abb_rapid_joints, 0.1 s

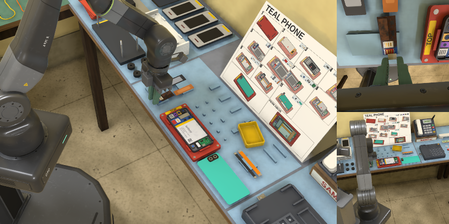R joints -43 41 96 -1 51 -4, 417 243 30, -9 -11 -99, 74 -67 1, 14. Torso joints 414. Base. Camera 696 -681 1087, -16 63 -76, 97 24 0
MoveAbsJ [-43.3,41.4,95.6,-1.2,51.0,-3.6], vmax, fine, tool0;
g_MoveTo 14.4;
Set_torso [414.5];
Set_base [0.0,0.0,0.0];

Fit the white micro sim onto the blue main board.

MoveAbsJ [-39.2,42.7,91.5,-1.9,56.5,-6.4], vmax, fine, tool0;
g_MoveTo 13.1;
Set_base [0.1,-0.1,0.0];
